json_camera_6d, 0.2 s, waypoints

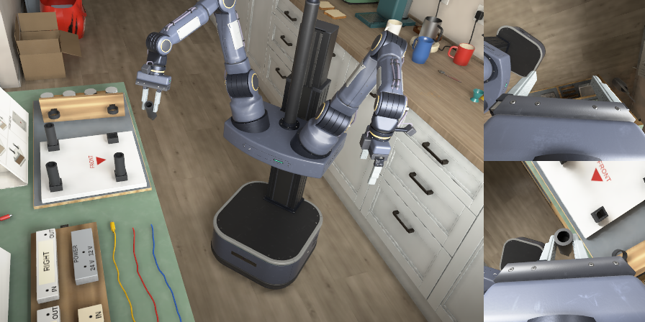R -325 -190 1588, -20 93 31, -97 -22 3, 31. L 385 20 1372, -10 77 63, -1 63 -78, 110. Base. Camera 1879, 9 -77 -63
{"right": {"position": [-0.325, -0.190, 1.588], "rotation": [-0.096, 0.293, -0.951, -0.975, -0.222, 0.030], "gripper": 0.031}, "left": {"position": [0.385, 0.020, 1.372], "rotation": [0.995, 0.084, 0.049, -0.015, 0.631, -0.776], "gripper": 0.110}, "base": [0.000, 0.000, 0.000]}

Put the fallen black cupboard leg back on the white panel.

{"right": {"position": [-0.351, -0.188, 1.580], "rotation": [-0.178, 0.168, -0.970, -0.942, -0.315, 0.119], "gripper": 0.000}, "left": {"position": [0.385, 0.020, 1.372], "rotation": [0.995, 0.083, 0.049, -0.015, 0.630, -0.776], "gripper": 0.110}, "base": [0.000, 0.000, 0.000]}
